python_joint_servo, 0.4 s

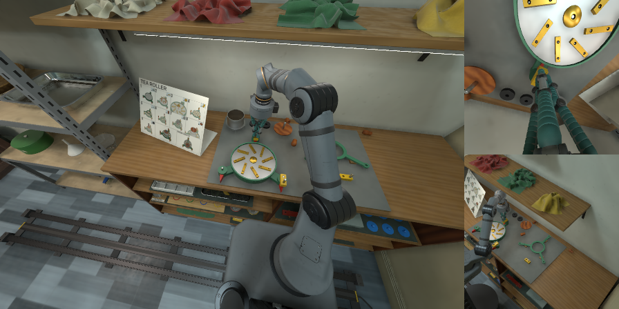R joints 22 -53 38 71 -24 84 114, 584 159 92, 0 0 -100, -95 31 0, 9. Torso joints 690. Base. Camera 12 182 675, 58 11 -81, 18 -98 0
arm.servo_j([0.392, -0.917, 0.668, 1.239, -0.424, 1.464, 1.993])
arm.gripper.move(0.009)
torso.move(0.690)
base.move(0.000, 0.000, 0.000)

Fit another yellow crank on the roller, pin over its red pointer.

arm.servo_j([0.404, -0.931, 0.679, 1.254, -0.412, 1.430, 2.008])
arm.gripper.move(0.000)
